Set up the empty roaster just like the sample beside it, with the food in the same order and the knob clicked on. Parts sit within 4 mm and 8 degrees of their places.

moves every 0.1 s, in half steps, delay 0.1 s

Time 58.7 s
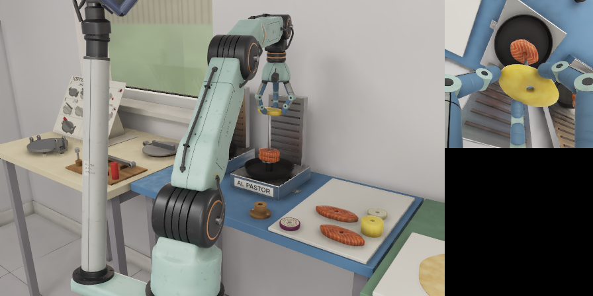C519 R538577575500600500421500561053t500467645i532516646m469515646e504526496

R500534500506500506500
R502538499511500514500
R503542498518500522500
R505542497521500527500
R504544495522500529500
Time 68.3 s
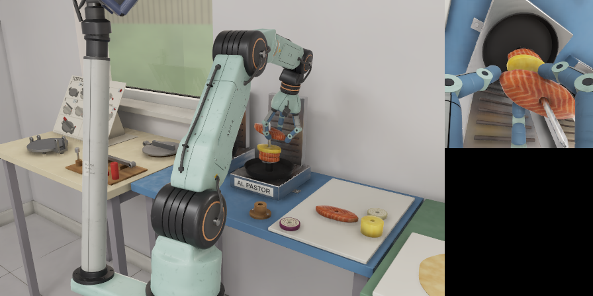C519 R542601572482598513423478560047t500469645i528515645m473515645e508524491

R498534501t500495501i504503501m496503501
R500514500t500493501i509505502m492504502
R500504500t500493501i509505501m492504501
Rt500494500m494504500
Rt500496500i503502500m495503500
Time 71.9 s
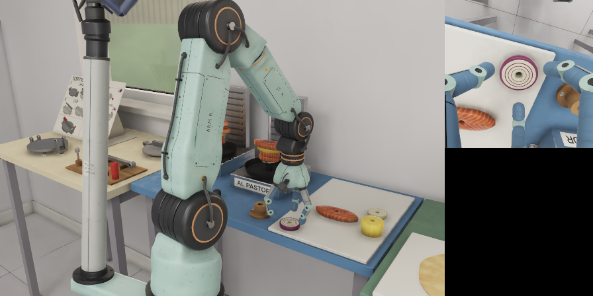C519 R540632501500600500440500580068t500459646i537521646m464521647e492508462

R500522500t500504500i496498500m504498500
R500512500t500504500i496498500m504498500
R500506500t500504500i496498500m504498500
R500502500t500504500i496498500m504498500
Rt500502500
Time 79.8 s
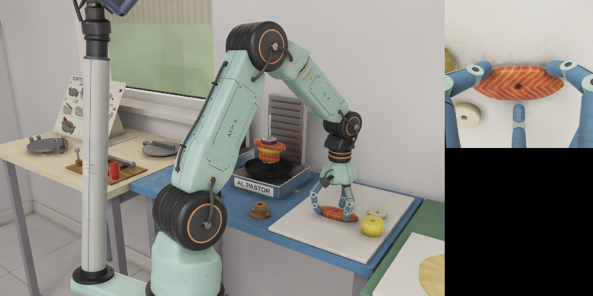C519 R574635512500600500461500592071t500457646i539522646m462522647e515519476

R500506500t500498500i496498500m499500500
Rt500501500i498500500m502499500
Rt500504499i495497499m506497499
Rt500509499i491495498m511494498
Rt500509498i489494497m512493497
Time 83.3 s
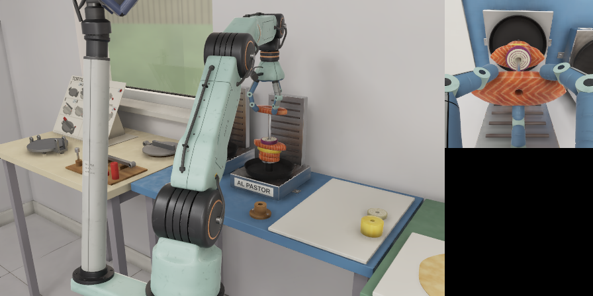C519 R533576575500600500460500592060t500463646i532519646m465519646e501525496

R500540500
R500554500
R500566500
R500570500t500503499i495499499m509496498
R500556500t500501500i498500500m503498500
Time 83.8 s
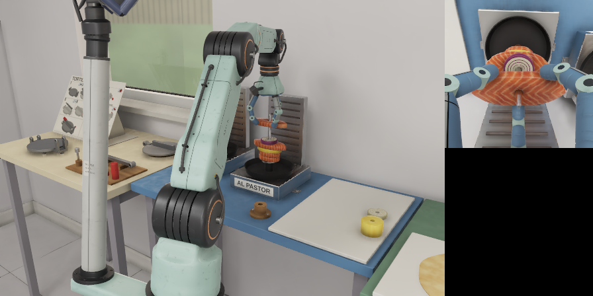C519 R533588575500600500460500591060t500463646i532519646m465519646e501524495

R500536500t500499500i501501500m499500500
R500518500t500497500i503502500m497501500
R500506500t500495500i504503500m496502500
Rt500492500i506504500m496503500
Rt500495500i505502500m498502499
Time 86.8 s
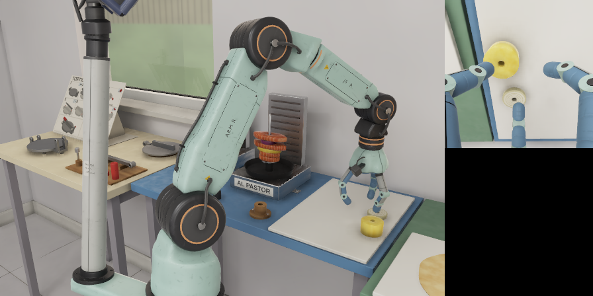C519 R589621495500600501462499592068t500458646i536521647m463521647e517517469

R513508480
hold
hold
R500500500
hold
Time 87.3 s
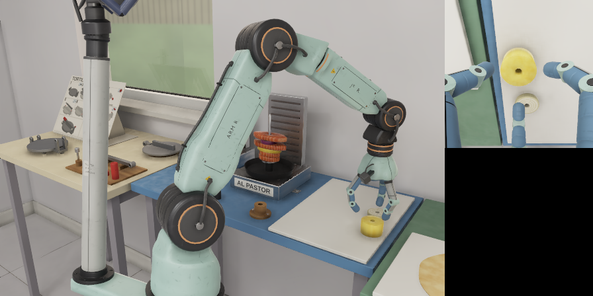C519 R592622491500600500462500593068t500458646i536521647m463521647e519518468

R500508500
R501520502
R501532502
R500540500
R500536500t500505500i496497500m504498500
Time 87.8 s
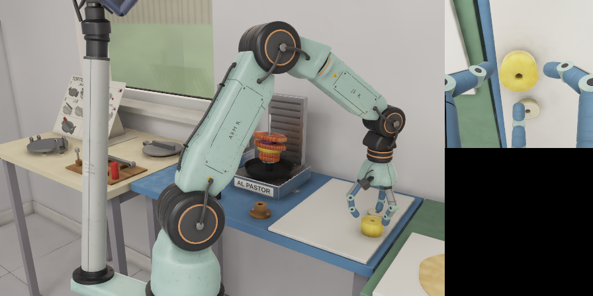C519 R592627491500600500462500593068t500458646i536521647m463521647e521519469

R500528500
R499518498i496497500m504498500
R500508500t500505500i496498500m504498500
R500502500i496498500m504498500
Rt500501500i499500500m502499500
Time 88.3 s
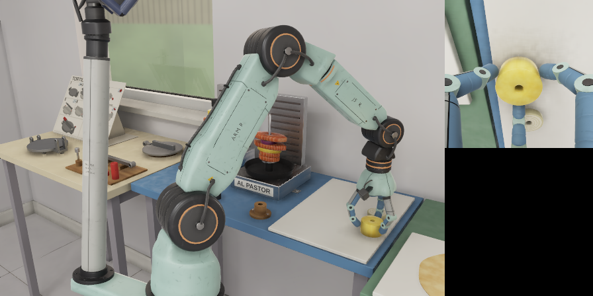C519 R592633491500600500462500593056t500464646i531518647m468518647e524521470

Rt500502499i496497499m504498499
Rt500506498i492495497m508495497
Rt500508498i489493497m511494497
R498490501
R496470505m509495497
R488452522i490495497
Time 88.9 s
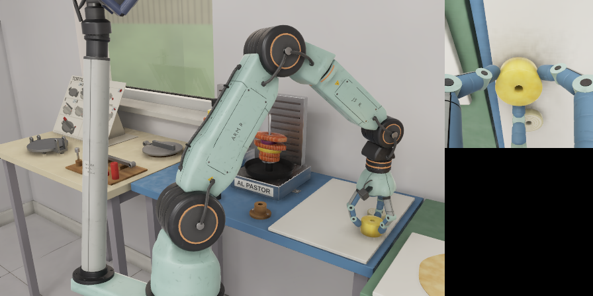C519 R592632491500600500462500593051t500466646i529517646m471516646e523521470

R470444547
R457438567
R450438575
R452442574501500502500
R450442575
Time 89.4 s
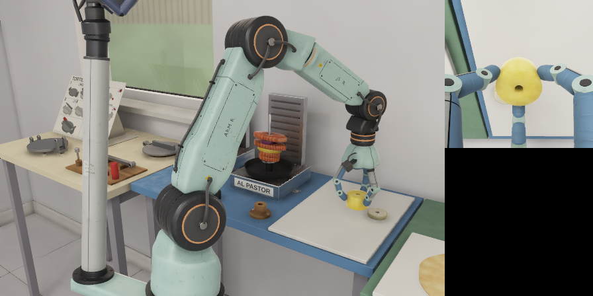C519 R584617504501600500462501593051t500466646i529517646m471516646e513516471

R450440575
R450440575
R452440574
R452442574
R451442573
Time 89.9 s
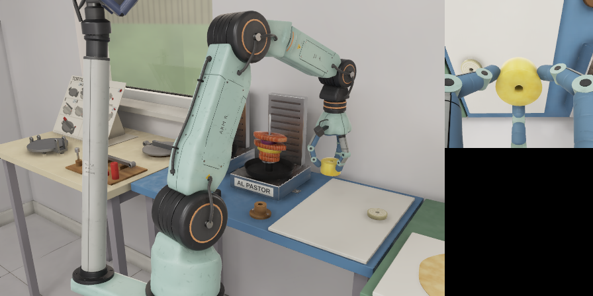C519 R570601524501600500463500593051t500466646i529517646m471516646e505514472

R451442573
R450440575
R452442574
R452444574499498503500
R452442574
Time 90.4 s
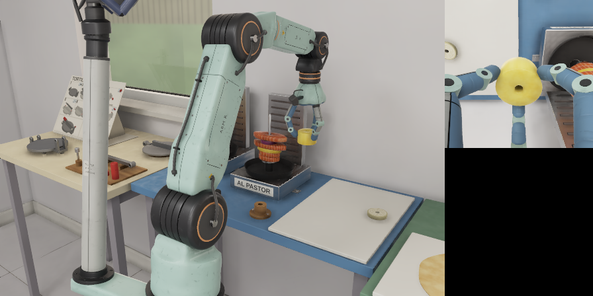C519 R557585544501600500463500593051t500466646i529517646m471516646e503515477

R452444574501500502500
R450448575i491494497m508496498
R446460580
R445478583
R451494573
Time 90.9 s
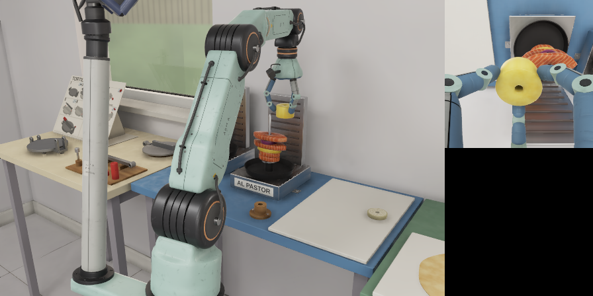C519 R543571565500600500463500593051t500466646i529517646m471516646e503521489

R463504554
R479506531
R492502514
hold
hold
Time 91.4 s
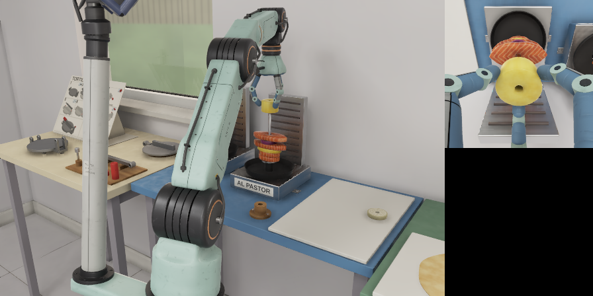C519 R535571578500600500462500593051t500466646i529517646m471516646e503528500

hold
R499512498
R499522498
R500530500
R500536500
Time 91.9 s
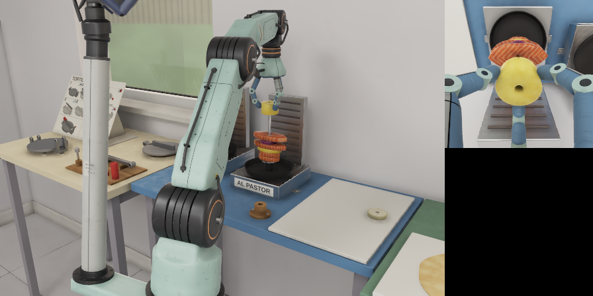C519 R535573577500600500462500593051t500466646i529516646m471516646e503527498

R500554500
R500566500t500505499i493495498m506496499
R500558500t500502499i498498499m502499499
R500536500t500499500i501501500m499501500
R500518500t500497500i503502500m497502500
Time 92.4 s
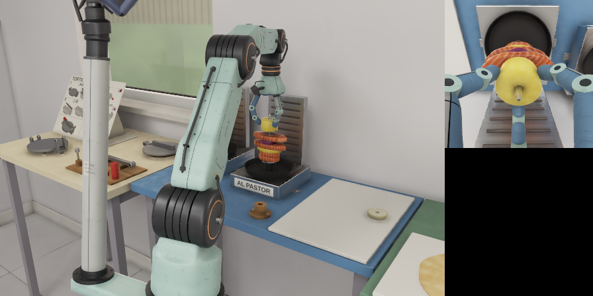C519 R535588577500600500462500593052t500465646i530517646m471517646e502526497

R500506500t500496500i503502500m497502500
hold
Ri502501500m498501500
Ri502501500m498501500
hold
R500498500
R500480500t500499500
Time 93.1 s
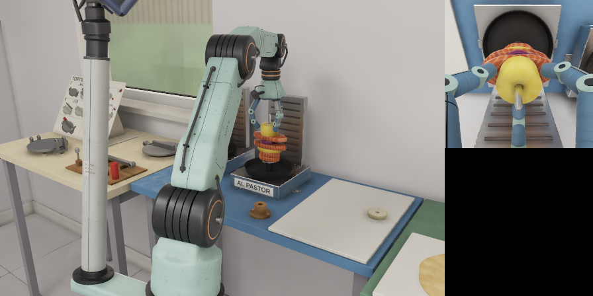C519 R535590577500600500462500593062t500461646i534519646m466519646e502526497

R497458499
R486434499
R468428498t500505500i495497500m505497500
R441468496t500511500i490494500m510494500
R419520494t500511500
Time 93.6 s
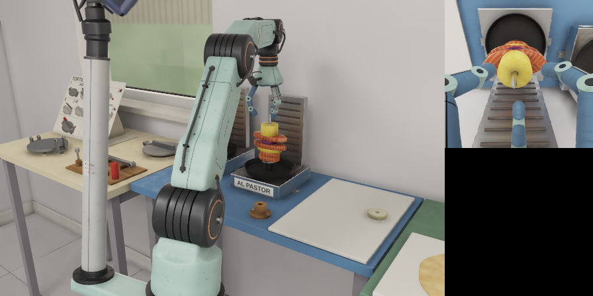C519 R532577577500600500462500593061t500461646i533519646m467519646e501525497

R414552490t500502500i496498499m504498499
R421564485t500503500i497499500m503499500
R426574480i496498499m503498499
R433576471i499499501m501499501
R442578463i497498499m503498499
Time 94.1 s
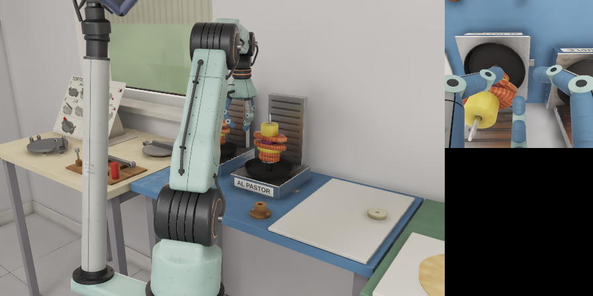C519 R510590574500600500462500593041t500471646i524514646m476514646e493519489

R451580455t500499501i501500501m499501501
R460580450t500500501
R462582446m499501501
R464582445t500501500
R467574450
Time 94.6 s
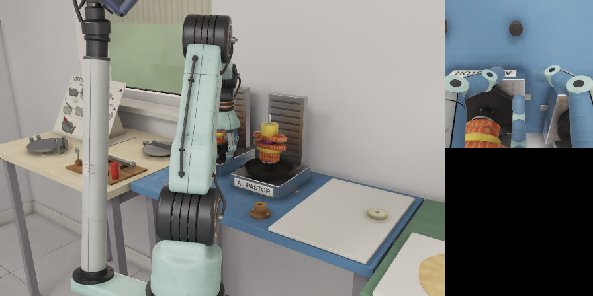C519 R497612561500600500462500593040t500472647i524513647m476514647e489514483

R472560458
R483540473
R492522486
hold
hold
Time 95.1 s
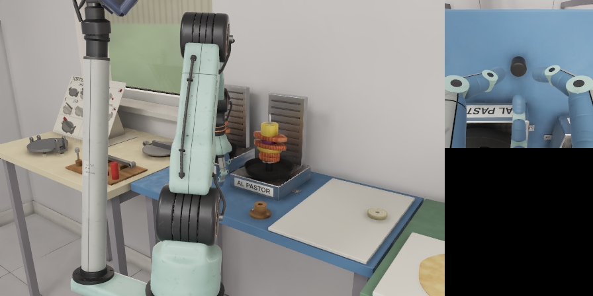C519 R491626552500600500462500592039t500473647i524513647m476514647e488514481

R500498500
R500502500
R500514500
R500526500
R500536500
R500538500t500507500i494497500m505497500
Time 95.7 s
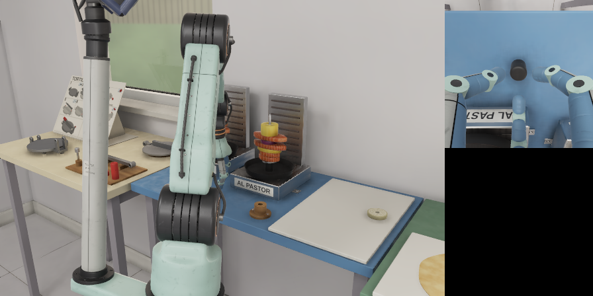C519 R491629552500600500462500592039t500473647i524513647m476514647e488514483

R500532500t500513500i489494500m511494500
R500524500i489494500m511494500
R500512500t500506498i492496497m508495497
R500506500t500517490i477487485m522487486
Rt500528482i466480472m534480473
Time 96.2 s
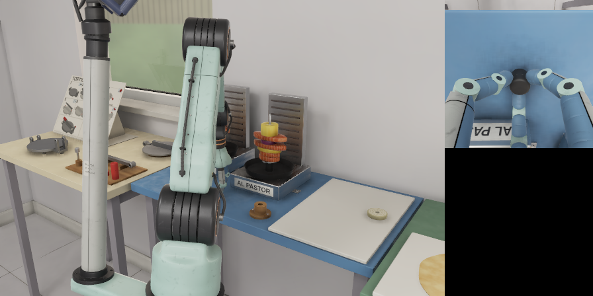C519 R491636552500600500462500592021t500483647i516509648m484510647e489516487

Rt500531480i463479468m537479468
Rt500535474i459477459m541477459
Rt500535473i458476457m542476457
R500500500t500535474m542476458
R501482502t500535473i457475455m542475456
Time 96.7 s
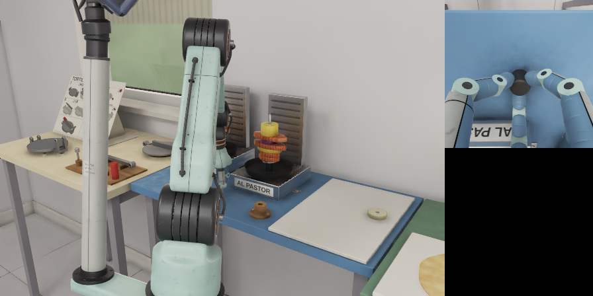C519 R491637552500600500462500592017t500485645i515508646m485509646e489517487

R505462504i457475453m543475454
R521438511t500536472i456475453
R536422520
R545418527i456476453m542474454
R547416527
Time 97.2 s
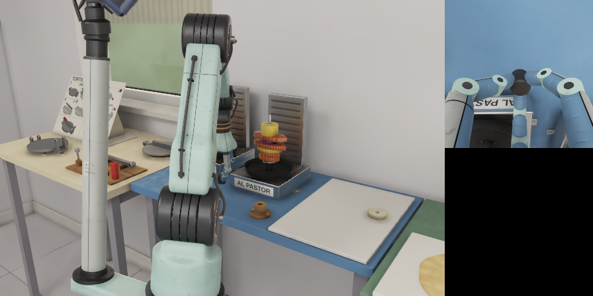C519 R496622555500600500462500592017t500486645i515508646m486510646e489514482

R547416527
R548414529
R548414529
R547416527
R548414529
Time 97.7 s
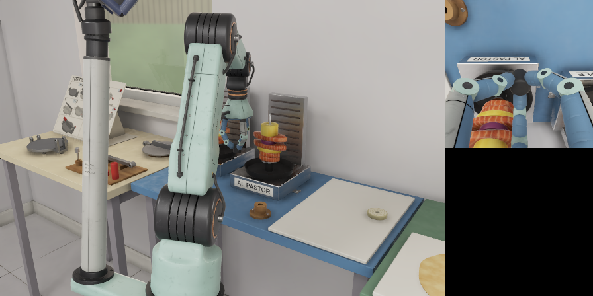C519 R509599563500600500462500593017t500486645i515508646m485510646e491514481

R550418528
R551420530
R555424532
R564440538
R570460541t500535473i455477453m542473453
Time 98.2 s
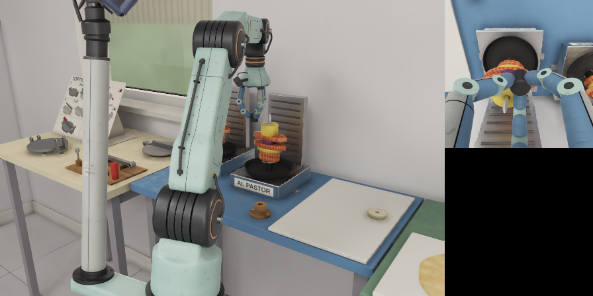C519 R523577571500600500462500593017t500486645i515508646m485510646e496518487

R561480535
R544492525
R520498513
hold
R500502500
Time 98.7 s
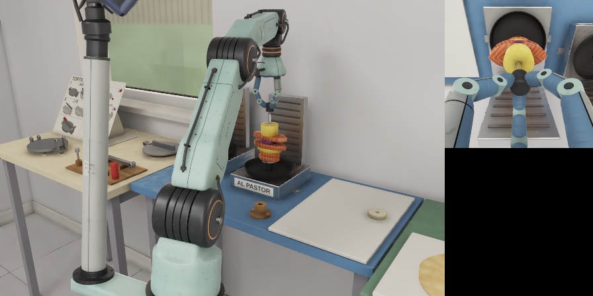C519 R535572578500600500462500593017t500486645i515508646m485509646e503528499

hold
R500502500
R502508499
R501514497
R501518497
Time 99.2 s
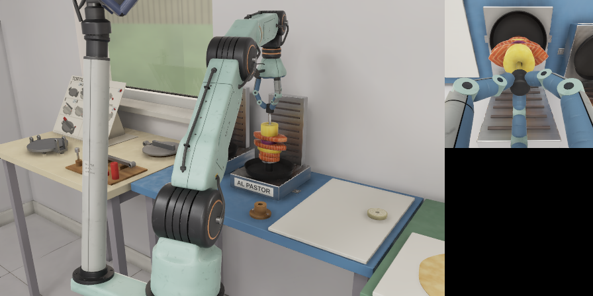C519 R535574577500600500462500593017t500486645i515508646m485509646e503527499

R500520500
R501520502
R500518500
hold
R500502500
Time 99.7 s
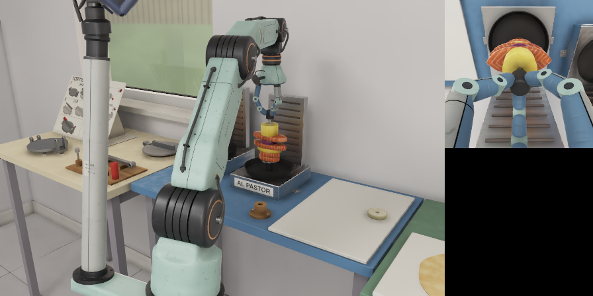C519 R535578577500600500462500593017t500486645i515509646m485509646e503526498

hold
hold
R500514500
R500526500
R500536500
R501544502t500536472i457475454m543474454
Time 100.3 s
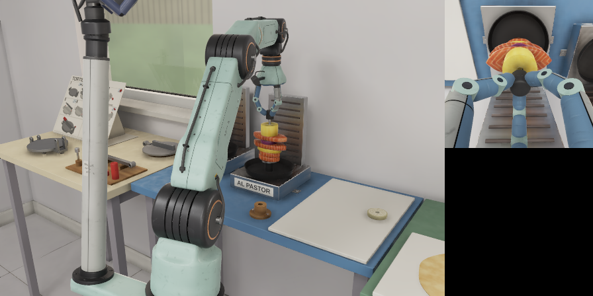C519 R535579577500600501462499593017t500486645i515509645m485510645e502526497

R500544504
R501542506
R501528506
R503512505
R502498503
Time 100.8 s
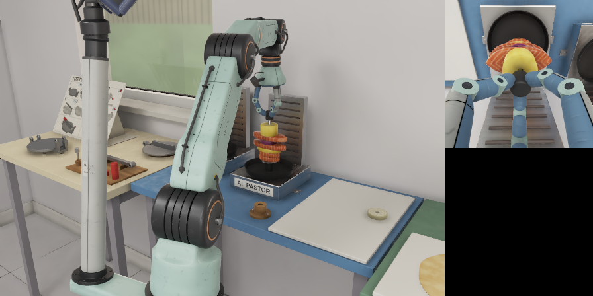C519 R535579577500600502462499593017t500486644i515509645m485510645e502525496

R501486502
R500484500
hold
hold
hold
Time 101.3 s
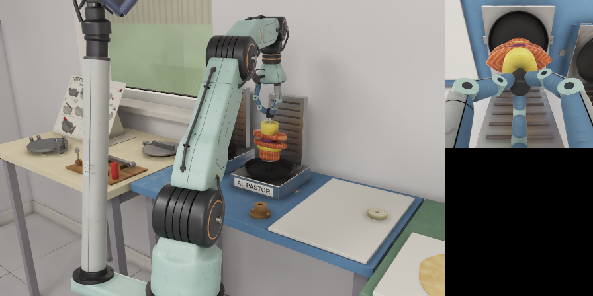C519 R535577577500600500462500593017t500486645i515508645m485510645e503527498

R500504500
R499510498t500529481i464479469m536478469
R499508498t500511495i485492493m514491493
Rt500499500i501500500m499500500
Rt500497500i502501500m498501500
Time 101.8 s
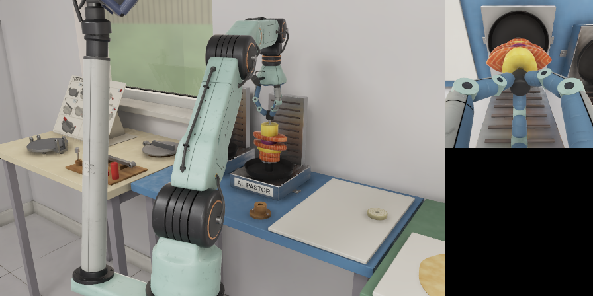C519 R535579577500600500462500593018t500485645i515508646m485510646e502526497

Rt500496499i503502499m496502499
Rt500493500i505504500m494503500
Rt500492501i506504500m494503500
Ri504503501m497501501
R500496500t500492501i506504501m494503501
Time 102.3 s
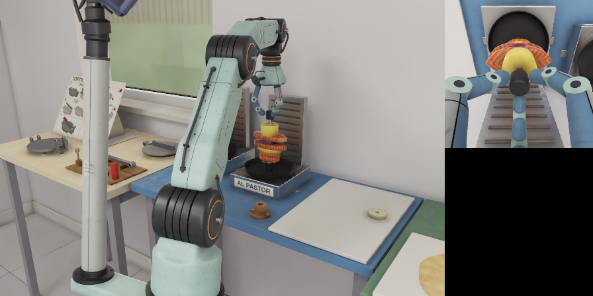C519 R535579577500600500462500593033t500477645i521512646m479513646e502526497

R500478500t500492501i506504501m494503501
R499456498i505503500
R489434486
R477426470
R458444446
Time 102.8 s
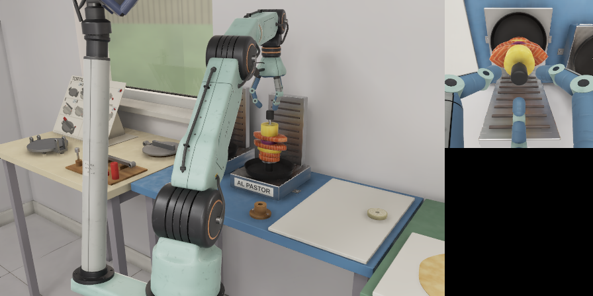C519 R533568575500600500462500593049t500467647i528516647m472516647e501525496

R443470427
R434482416
R435486418
R448490435
R467494457
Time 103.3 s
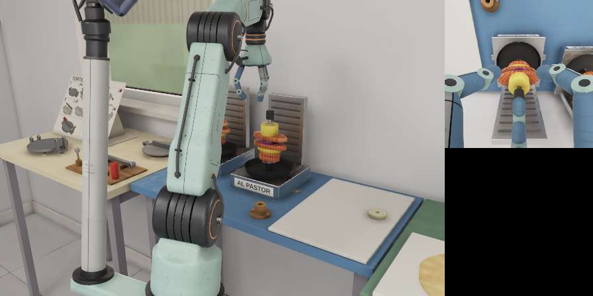C519 R520561557500600501462500593050t500467647i528516647m472516647e493512476

R483498480
hold
hold
hold
hold
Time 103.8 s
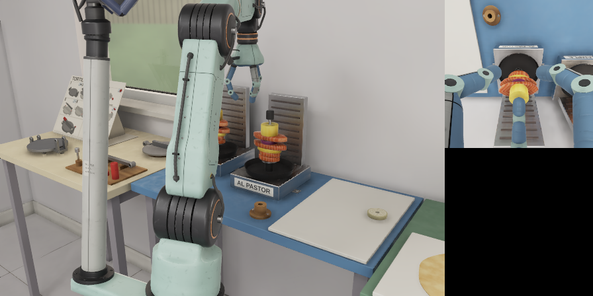C519 R515560551500600500462500593050t500467647i528516647m472516647e490509469

hold
hold
hold
hold
hold
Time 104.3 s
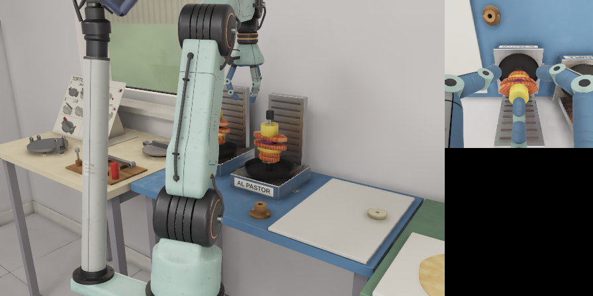C519 R515560552500600500462500593050t500467647i528516647m472516647e490509469

hold
hold
hold
hold
hold
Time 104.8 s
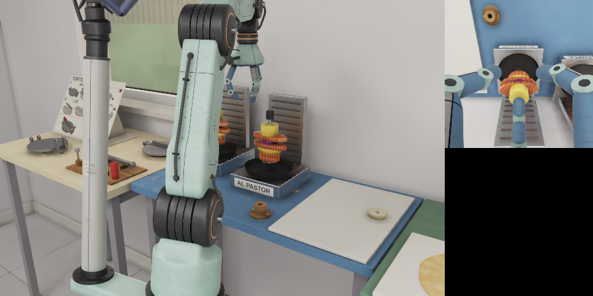C519 R515560552500600500462500593050t500467647i528516647m472516647e490509469

done
